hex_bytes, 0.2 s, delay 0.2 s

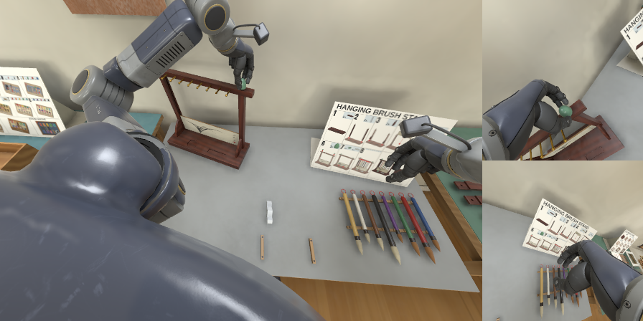R 359 334 183, -1 100 0, 55 1 83, 28, tips 15 25 125, 24 68 126, 6 68 126, -10 40 66, -22 39 60. L 5 301 493, 1 100 0, -47 0 -88, 24, tips 15 -26 125, 24 -65 125, 5 -67 125, -10 -43 56, -22 -42 51. Base. Head 34 57. Camera 674, 0 84 54, 100 0 0

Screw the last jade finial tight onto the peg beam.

7FB800801800800800B608008008008008008008008008008008008008008008008068068027F780432DBB58067DD7FF80081E8008038157FF80A82285680081383B800800800800800
